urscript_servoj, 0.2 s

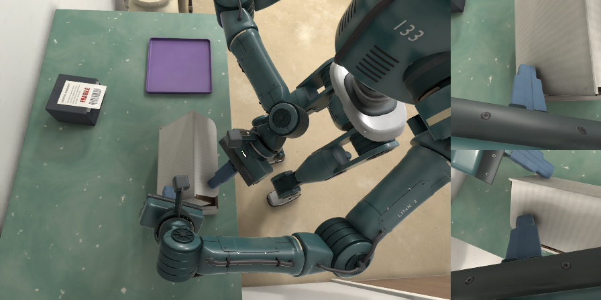R joints 78 -7 -90 90 -149 83 82, 481 173 173, 71 21 -67, 29 -96 -1, 0. L joints 57 28 -37 65 86 -89 78, 585 162 147, 4 -66 -75, -83 40 -39, 0. Torso joints 418. Base. Camera 544 308 744, -17 -33 -93, -96 28 8
servoj([1.3638, -0.1199, -1.5710, 1.5671, -2.5967, 1.4536, 1.4390]) # right
rq_move(255) # right
servoj([1.0014, 0.4971, -0.6428, 1.1281, 1.4965, -1.5618, 1.3677]) # left
rq_move(255) # left
set_torso([0.418])
set_base([0.000, 0.000, 0.0000])

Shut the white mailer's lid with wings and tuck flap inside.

servoj([1.3334, -0.1088, -1.6005, 1.5634, -2.6281, 1.4269, 1.4555]) # right
servoj([0.9742, 0.5116, -0.6386, 1.1864, 1.5003, -1.5598, 1.3998]) # left
